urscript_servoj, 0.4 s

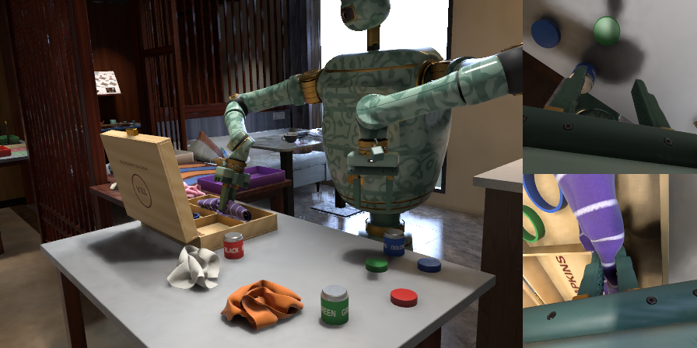R joints 74 67 -98 122 -156 72 -41, 432 -296 50, 37 1 -93, -93 -1 -37, 15. L joints 107 55 -115 132 -123 88 -100, 358 221 145, 1 0 -100, 49 -87 0, 59. Torso joints 333. Base. Camera 1170 835 437, -61 -77 -21, -78 63 -5
servoj([1.2880, 1.1685, -1.7101, 2.1359, -2.7142, 1.2526, -0.7232]) # right
rq_move(220) # right
servoj([1.8760, 0.9583, -2.0088, 2.3026, -2.1443, 1.5335, -1.7381]) # left
rq_move(119) # left
set_torso([0.333])
set_base([0.000, 0.000, 0.0000])

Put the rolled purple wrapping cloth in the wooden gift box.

servoj([1.2745, 1.1563, -1.7159, 2.1137, -2.6916, 1.2467, -0.7347]) # right
rq_move(232) # right
